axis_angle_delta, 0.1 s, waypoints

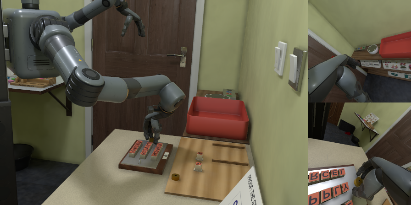R 410 -343 41, 0 -1 -100, 6 100 -1, 34, tips 17 21 123, 26 72 125, 6 72 125, -13 41 66. L 588 148 414, 0 0 -100, -100 0 0, 96, tips 17 13 122, 29 -106 123, 6 -107 125, -18 -107 121. Camera -250 -1318 506, 54 80 -26, 83 -55 5

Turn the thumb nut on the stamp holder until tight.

right position: 0.1 -0.1 0.1; rotation: 0.01 0.02 1.00 26.3; gripper: 3.4; thumb: 0.0 0.0 0.0; index: 0.0 0.0 0.0; middle: 0.0 0.1 0.0; ring: 0.0 0.0 0.0
left position: 0.1 0.0 -0.1
